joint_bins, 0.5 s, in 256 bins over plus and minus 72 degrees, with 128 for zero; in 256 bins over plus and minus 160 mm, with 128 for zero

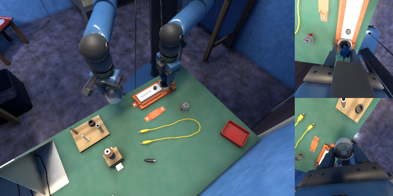R joints -16 23 75 0 -98 -164, 555 -76 130, 0 0 -100, 0 -100 0, 57. L joints -19 -3 101 0 -97 -23, 399 109 82, 1 0 -100, -66 -75 0, 45. Torso joints 802. Base. Camera 847 152 658, -49 -15 -86, -24 97 -3

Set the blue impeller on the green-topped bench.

128 128 128 128 128 128 128 156 122 129 128 133 100 114 128 128 128 128
